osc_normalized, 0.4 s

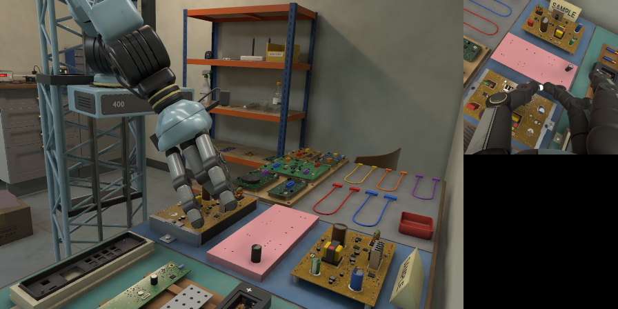R 686 -133 96, 50 29 -81, 56 -83 5, 8, tips 0 -17 176, 30 99 175, 0 14 178, -30 101 174. Camera 1083 -544 315, -66 71 -26, 72 69 5

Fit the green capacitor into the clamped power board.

[-0.135, -0.050, 0.006, -0.006, 0.005, -0.737, 1.00, 0.000, 0.000, 0.000, 0.000, 0.000, 0.000, 0.000, 0.000, 0.000, 0.000, 0.000, 0.000]
